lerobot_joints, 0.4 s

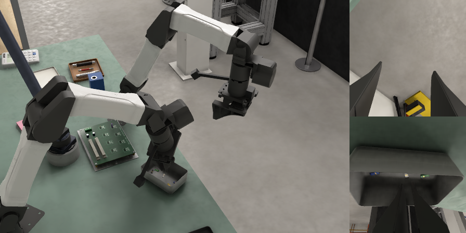R joints 51 30 87 44 74 -42, 321 59 31, -3 41 -91, -99 -10 -1, 12. L joints 1 28 73 82 91 0, 398 295 111, -5 2 -100, 3 100 2, 75. Camera 720 -691 916, -34 70 -63, 90 44 0
{"right_j1.pos": 51.5, "right_j2.pos": 29.9, "right_j3.pos": 87.4, "right_j4.pos": 44.1, "right_j5.pos": 73.7, "right_j6.pos": -41.7, "right_grip.pos": 16, "left_j1.pos": 1.5, "left_j2.pos": 27.7, "left_j3.pos": 72.9, "left_j4.pos": 82.4, "left_j5.pos": 91.3, "left_j6.pos": 0.1, "left_grip.pos": 100}

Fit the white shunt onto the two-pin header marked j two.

{"right_j1.pos": 51.5, "right_j2.pos": 30.8, "right_j3.pos": 88.4, "right_j4.pos": 42.5, "right_j5.pos": 73.7, "right_j6.pos": -41.8, "right_grip.pos": 16, "left_j1.pos": 1.5, "left_j2.pos": 27.7, "left_j3.pos": 72.9, "left_j4.pos": 82.4, "left_j5.pos": 91.3, "left_j6.pos": 0.1, "left_grip.pos": 100}
